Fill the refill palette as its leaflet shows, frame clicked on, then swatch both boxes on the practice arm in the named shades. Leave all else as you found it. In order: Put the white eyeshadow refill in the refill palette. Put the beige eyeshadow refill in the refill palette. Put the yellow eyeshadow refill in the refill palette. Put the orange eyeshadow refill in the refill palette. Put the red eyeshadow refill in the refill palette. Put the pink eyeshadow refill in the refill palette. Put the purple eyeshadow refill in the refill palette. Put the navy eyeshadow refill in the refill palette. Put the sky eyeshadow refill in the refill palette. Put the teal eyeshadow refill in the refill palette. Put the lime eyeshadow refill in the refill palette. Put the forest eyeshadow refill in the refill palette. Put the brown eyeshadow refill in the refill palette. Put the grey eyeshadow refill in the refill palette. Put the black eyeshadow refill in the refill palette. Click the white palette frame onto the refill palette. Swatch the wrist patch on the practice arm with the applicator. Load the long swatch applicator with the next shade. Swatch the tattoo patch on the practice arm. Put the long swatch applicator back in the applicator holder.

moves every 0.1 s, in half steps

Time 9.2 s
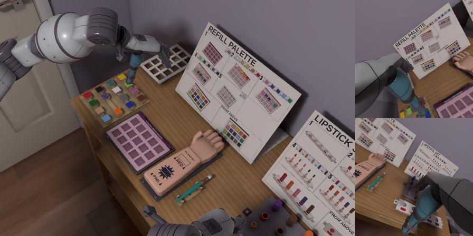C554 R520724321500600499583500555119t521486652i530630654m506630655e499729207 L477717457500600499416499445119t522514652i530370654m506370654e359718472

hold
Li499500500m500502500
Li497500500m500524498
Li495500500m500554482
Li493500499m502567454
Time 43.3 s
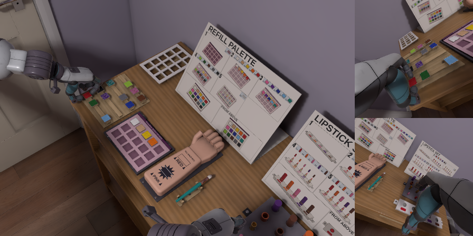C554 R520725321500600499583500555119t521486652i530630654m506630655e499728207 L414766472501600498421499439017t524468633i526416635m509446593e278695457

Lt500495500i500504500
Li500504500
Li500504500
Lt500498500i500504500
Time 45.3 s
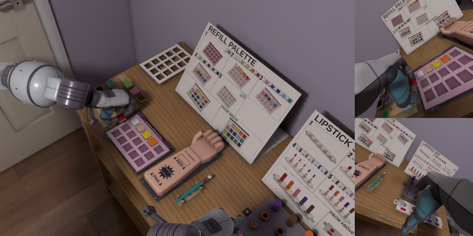C554 R520724321500600499583500555119t521486652i530630654m506630655e499729207 L453760439503600506421506438011t524465633i526422635m509445581e325734469

L586500428506500498500e640550491
L586502428506500498500e637544483
L586504428506500498500e632536476
L583506427506500498500e624530472
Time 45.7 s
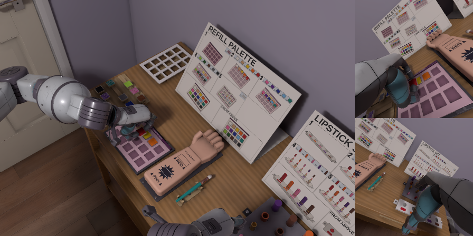C554 R520724321500600499583500555119t521486652i530630654m506630655e499729207 L472760424504599510422509439011t524465633i526422635m509445581e355743466

L580510432506500498500e615526466
L566512444e590520469
L547514460503500498500e561514475
L526512477503500498500
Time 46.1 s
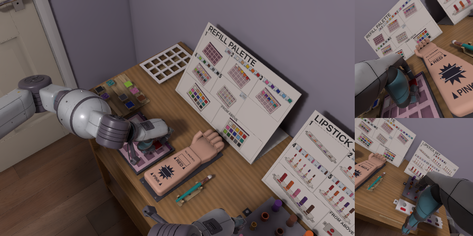C554 R520725321500600499583500555119t521486652i530630654m506630655e499728207 L484763413505599513422512439011t524465633i526422635m509445581e375748460

hold
hold
hold
L500500500
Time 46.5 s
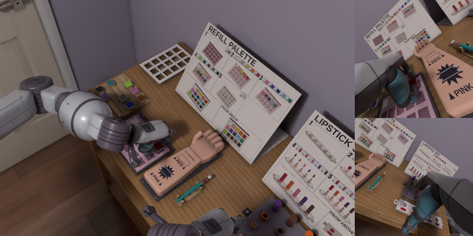C554 R520724321500600499583500555119t521486652i530630654m506630655e499728207 L485763413505599514422512439011t524465633i526422635m509445581e376748459

L502506499
L502512499502502499500
L500514500
L500508500
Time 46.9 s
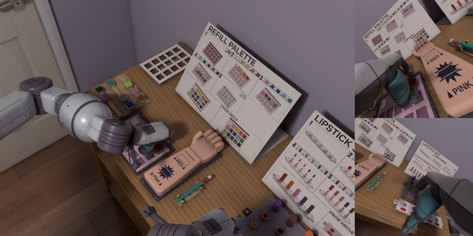C554 R520725321500600499583500555119t521486652i530630654m506630655e499728207 L485766413506599514422513439011t524465633i526422635m509445581e375749459

L501504497
L498502494
L499502491
L499500491
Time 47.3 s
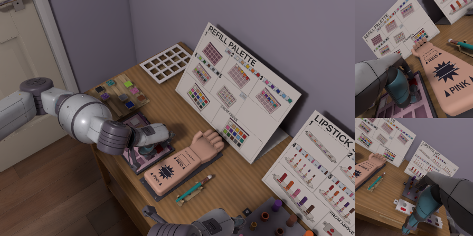C554 R520725321500600499583500555119t521486652i530630654m506630655e499728207 L485766412506599514422513439010t524464633i526421636m509445581e376750459

hold
hold
hold
Lt500499499i500503499
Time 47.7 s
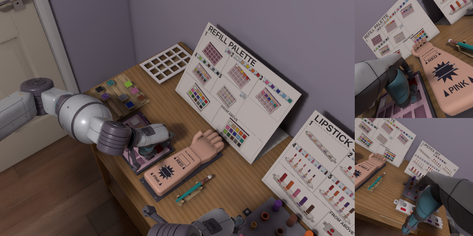C554 R520725321500600499583500555119t521486652i530630654m506630655e499728207 L485766411506599514422513439010t524463633i526421636m509445581e376750458

L499498496t500501500i500501500
Li500499500
L499496498
L498494501t500502500i500499499
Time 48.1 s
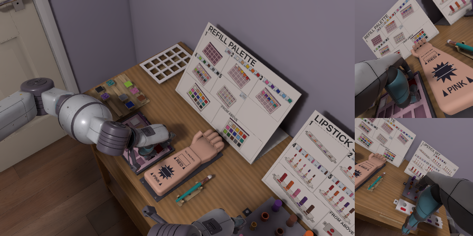C554 R520725321500600499583500555119t521486652i530630654m506630655e499728207 L485765411506599514421513440011t524464633i526420636m509445581e376750458

L498490504t500502500i500498500m500500501
L494486516498500501500t500504500i499496500m500501505
L488484532496500501500t500503500m500500507
L480484555494500502500m500500508e451478524
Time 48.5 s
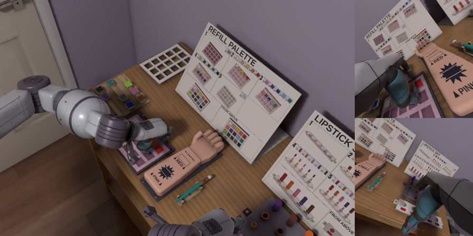C554 R520725321500600500583500555119t521486652i530630654m506630655e499728207 L483762416505599512421512439017t524468633i525416636m509446587e374748460

L470486577494500502500m500500506e431474531
L466488592494500502500e418474530
L464494596494500502500m500500502e413476526
L464494596494500502500e416472522
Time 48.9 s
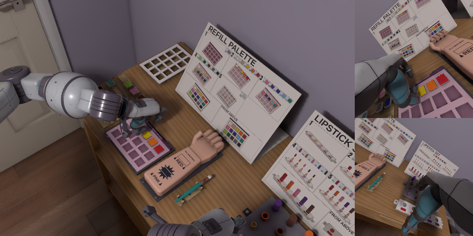C554 R520724321500600500583500555119t521486652i530630654m506630655e499729207 L476760435504600508421508439017t524468633i525416636m509446592e357743466

L464498596494500502500e418474518
L464498596494500502500e424472514
L464500596494500502500e425474511
L465500597494500502500e430474507
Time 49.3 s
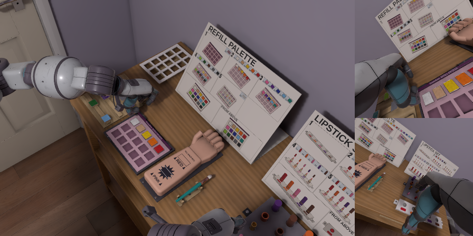C554 R520724321500600500583500555119t521486652i530630654m506630655e499729207 L468760455502600504421504439017t524468633i525416636m509446592e341737469

L464504596494500502500e436474506
L466504592496500501500e442476504
L469508582496500501500e452480501
L477508565497500502500
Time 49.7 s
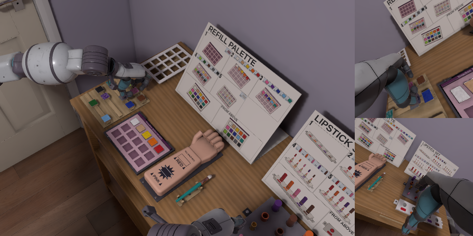C554 R520724321500600500583500555119t521486652i530630654m506630655e499729207 L461761474501600500421500439017t524468633i525416636m509446592e328732470

L484510543497500502500
L492508520
hold
hold
hold
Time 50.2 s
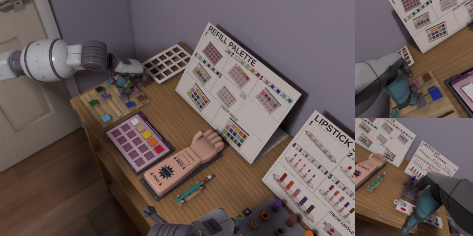C554 R520725321500600499583500555119t521486652i530630654m506630655e499729207 L459762478500600498421499439017t524468633i525416636m509446592e325731470

L501510497
L499518496500498500500
L498518497
L499512498
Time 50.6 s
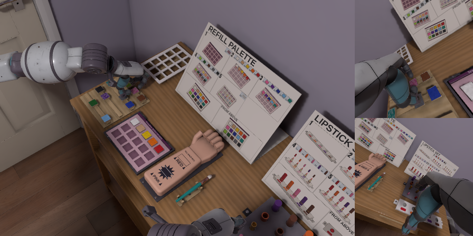C554 R520725321500600499583500555119t521486652i530630654m506630655e499729207 L459765477500600499421499438017t524468633i525416636m509446592e325732470

hold
L500504500
hold
hold
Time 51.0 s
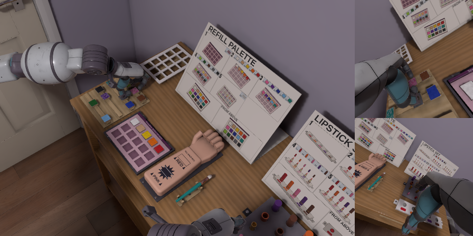C554 R520724321500600499583500555119t521486652i530630654m506630655e499729207 L459766477500600498421499438017t524468633i525416636m509446592e325732470

hold
Lt500498500i500503499
Lt500495500i501506499
hold
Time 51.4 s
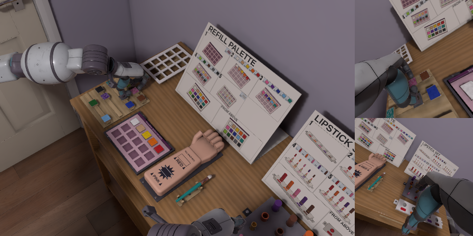C554 R520724321500600499583500555119t521486652i530630654m506630655e499729207 L459766477500600498421499438014t524466633i526418635m509446592e325732470

Li501505500
Lt500501500i500504500
Li500501499
L500500500t500499499i500502499m500500497
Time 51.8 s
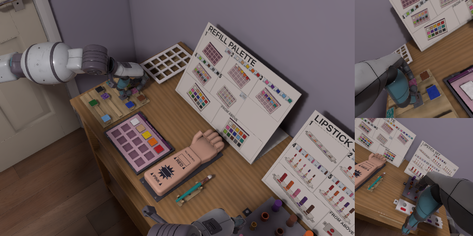C554 R520724321500600499583500555119t521486652i530630654m506630655e499729207 L459766477500600498421499438011t524466633i526423635m509446592e325732470

Lm500501496
L500498500t501496499i501503500
L500490500i501504499m500500496
L498482494502500499500m500500496
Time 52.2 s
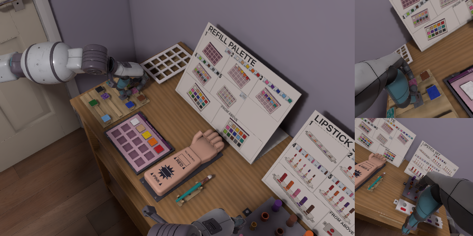C554 R520725321500600499583500555119t521486652i530630654m506630655e499729207 L459765477500600499421499438010t524465633i527422636m509447588e325732470

L497478478503500498500t500496499m500500496
L495478457505500497500m500500496
L490480429508500497500
L487486407508500497500
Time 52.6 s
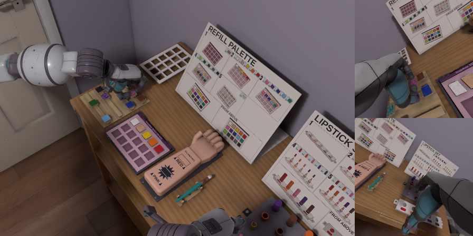C554 R520725321500600499583500555119t521486652i530630654m506630655e499729207 L458761468502600502421503438010t524465634i527422636m509446583e324732470

L487494394509500496500m500499498e512506499
L486500393510500498500
L487506394509500499500
L487512404506500498500
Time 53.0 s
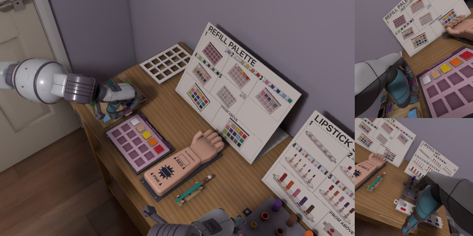C554 R520724321500600499583500555119t521486652i530630654m506630655e499729207 L455760446505599510422510439011t524465634i527422636m509445581e328735469

L491518431506500498500
L495518457506500498500
L499512481
L501504494
